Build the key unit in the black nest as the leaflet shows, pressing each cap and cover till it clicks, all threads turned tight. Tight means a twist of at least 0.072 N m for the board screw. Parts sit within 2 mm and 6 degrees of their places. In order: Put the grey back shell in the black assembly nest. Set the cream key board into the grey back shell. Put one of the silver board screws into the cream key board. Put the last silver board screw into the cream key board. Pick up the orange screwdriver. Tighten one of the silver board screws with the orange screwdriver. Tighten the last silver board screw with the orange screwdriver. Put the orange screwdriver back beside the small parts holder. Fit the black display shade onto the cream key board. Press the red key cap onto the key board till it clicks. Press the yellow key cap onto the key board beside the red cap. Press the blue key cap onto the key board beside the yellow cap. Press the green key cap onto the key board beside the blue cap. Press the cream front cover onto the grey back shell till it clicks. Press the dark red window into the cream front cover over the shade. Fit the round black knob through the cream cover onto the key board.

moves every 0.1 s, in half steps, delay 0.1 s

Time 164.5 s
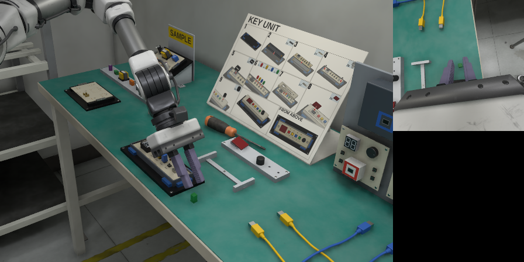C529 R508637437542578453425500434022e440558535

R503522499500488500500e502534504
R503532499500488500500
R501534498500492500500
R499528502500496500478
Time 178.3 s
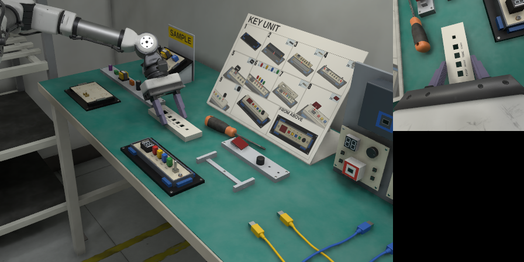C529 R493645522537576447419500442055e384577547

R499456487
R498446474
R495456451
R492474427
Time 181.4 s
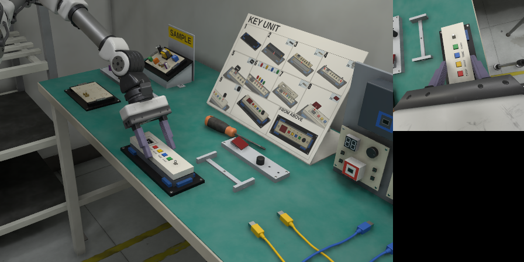C529 R487639470538577448420499440055e399555547

R500514500
R500520500
R500520500
hold
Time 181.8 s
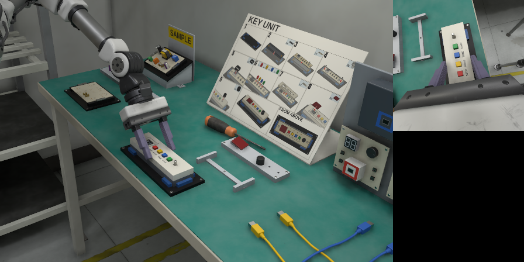C529 R487640470538576448420500440055e399556547

hold
R502510501
R502502501501500503511
R503500499
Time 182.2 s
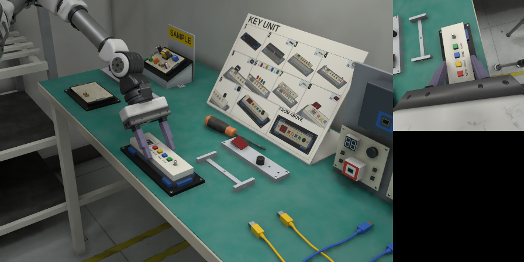C529 R487640470538576448420499440055e398556547

hold
hold
hold
hold
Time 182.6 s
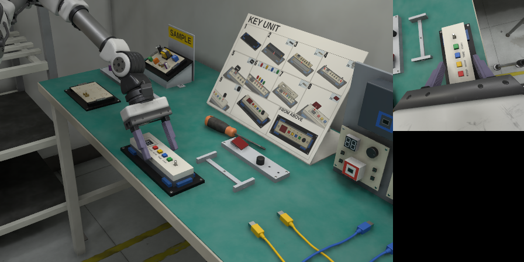C529 R488640470538577448420499440066e399556547

hold
hold
R500488500
R503474502
R517468507503498502500
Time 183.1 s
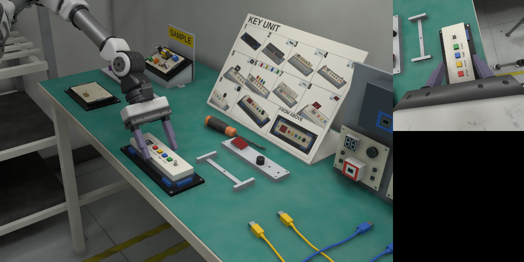C529 R488638470537577448420499440066e398554546

R538472516508496503495
R565484525513494506500
R588494534516492509489
R602502538518492512500
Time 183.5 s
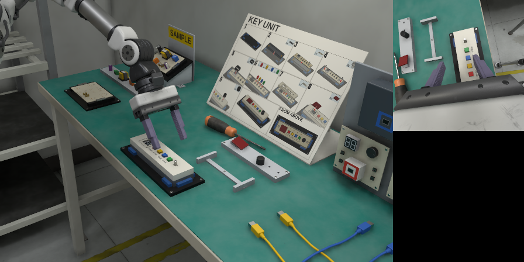C529 R498633474536581455422500438066e410548544

R606506543520492514485
R606508543521492512500
R604510542521490512495
R599510539519490511500
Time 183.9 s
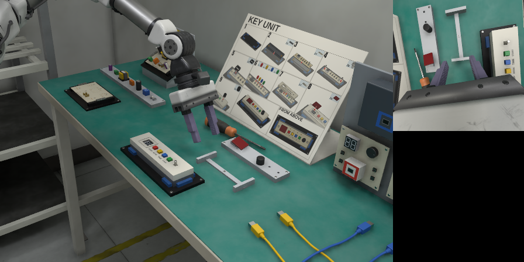C529 R520634483530590468425502433046e431547537

R589508537518492510500
R564506527514494507500
R539504517509496504500
R518502510
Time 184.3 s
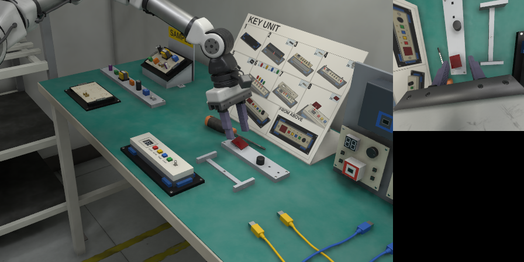C529 R537636489525595480429504430045e444549531

hold
hold
hold
hold
hold
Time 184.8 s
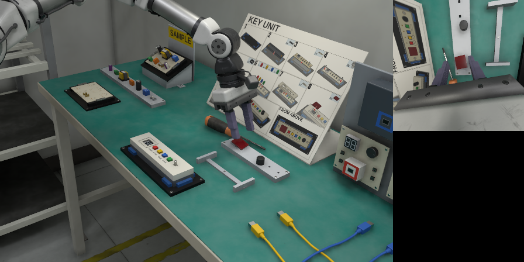C529 R538636490525595481429505430045e444549530

hold
R498512499500498500500
R498524499500496500500
R499530497
R498528499500498500500
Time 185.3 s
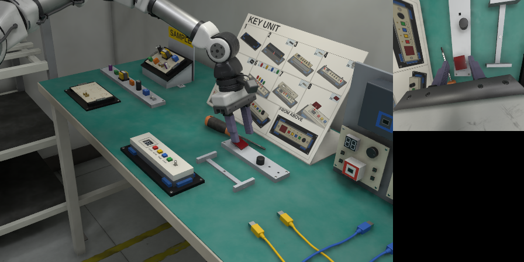C529 R538640490525595481430505428045e445550530

R498520499
R500508500500500500480
R500502500
R500502500
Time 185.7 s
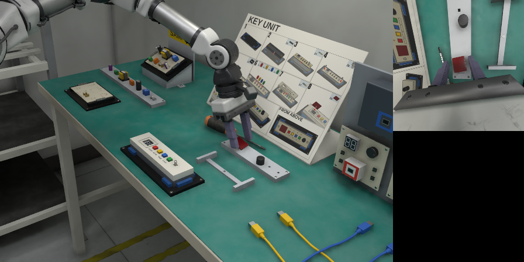C529 R538643490526595482431505428045e445552530

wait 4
R500500500500500500494
hold
hold
R500488500
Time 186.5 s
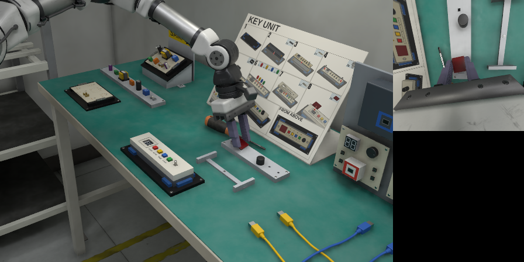C529 R538643490526595482431505428029e446552530

R498476499
R485464497498502499500
R467462495495502497500
R444470493492504494500
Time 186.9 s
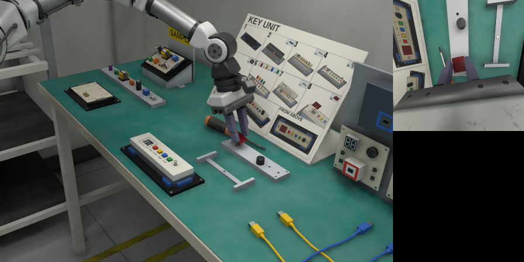C529 R534636489527594480430505429029e441548532

R423486489489506495500
R407494487486508493500e415488536
R399494484485510490500
R395494484485510490500
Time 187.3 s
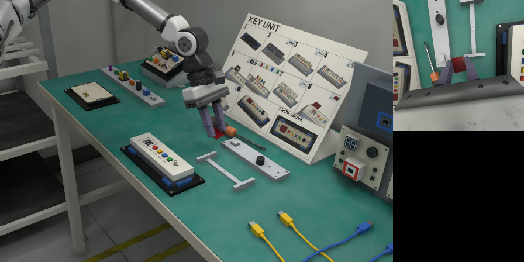C529 R516634487531590471427503432029e423544539

R395494484484510491500
R395496484484510491500
R396498485484510491500
R404502485486508493500
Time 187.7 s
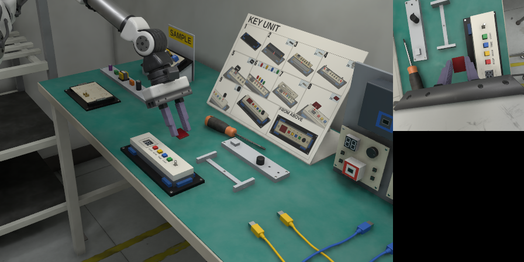C529 R493633483535584459422502437029e400547545

R417506487487508494500
R441510491492506497500
R465510495494504498500
R484508499
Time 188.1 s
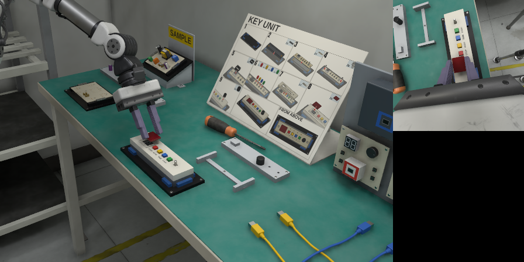C529 R480634481536580452420500441029e384553545

hold
hold
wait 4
R500502500
R497506501
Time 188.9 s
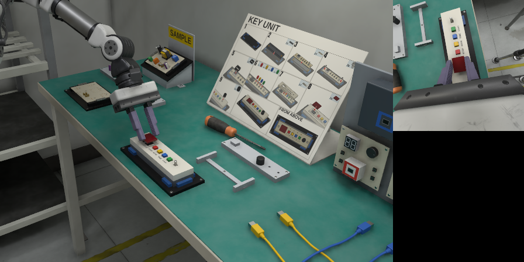C529 R479635481536580451419500441029e384553545

R497510501502500501500
R497512501
R500510500
R500506500
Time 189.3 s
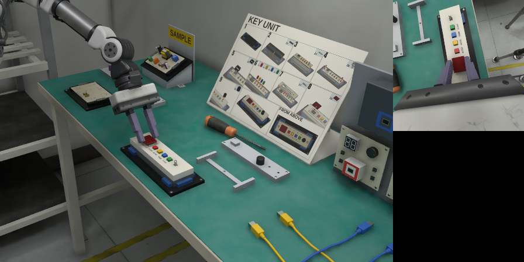C529 R479637481535580452419500441029e384553546

R500500500
hold
hold
hold
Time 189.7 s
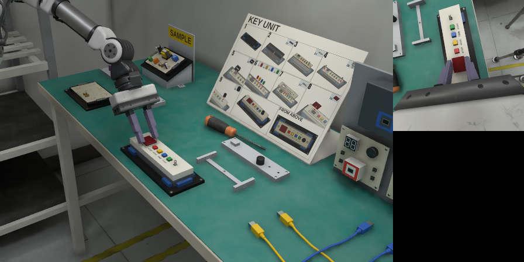C529 R479637481535580452419500441029e384553546

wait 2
R500500500500500500510
R500500500500500500506
R503500499
hold
R500500500
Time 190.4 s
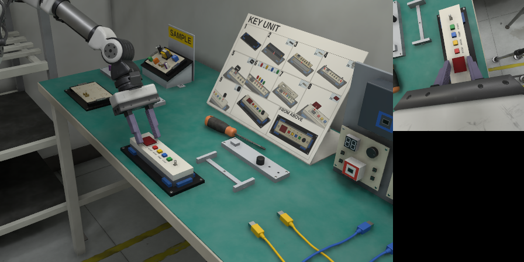C529 R479637481535580452419500441035e385553546

hold
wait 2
R500496500
R500492500
R500488500
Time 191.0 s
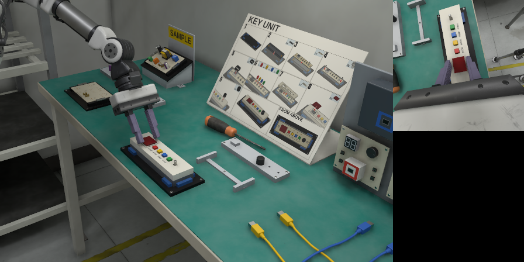C529 R479636481535580452419500441035e384553546

R500490500
R500494500
hold
hold
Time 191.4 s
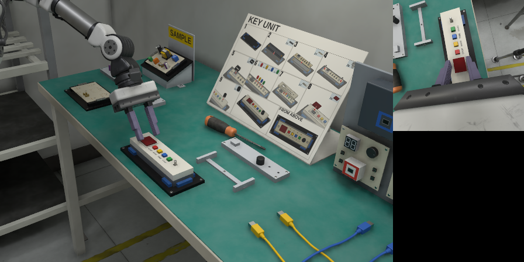C529 R479635481535580452419500441035e384552545

R502500501500500500479
hold
R500500500
hold
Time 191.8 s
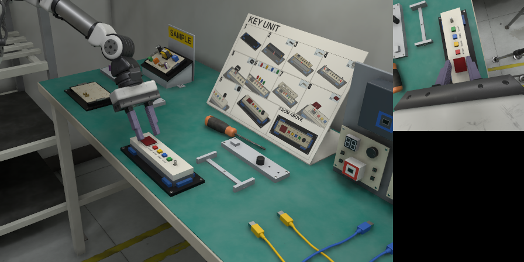C529 R479635481535580452419500441027e384552545

hold
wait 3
R500502500
R500508500
R500512500
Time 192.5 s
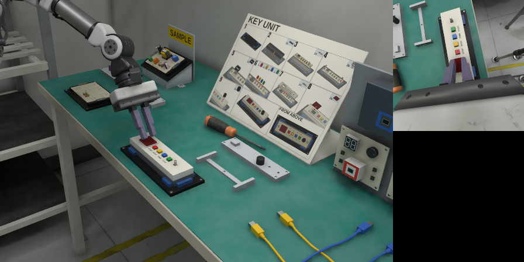C529 R479635481535580452419500441014e384553545

R500512500
R500512500
R500516500
R500520500
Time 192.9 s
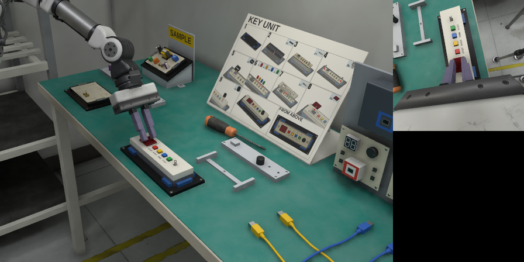C529 R479636481536580452419500441014e384554546

R500524500
R500528500
R500532500
R502504501500500500500
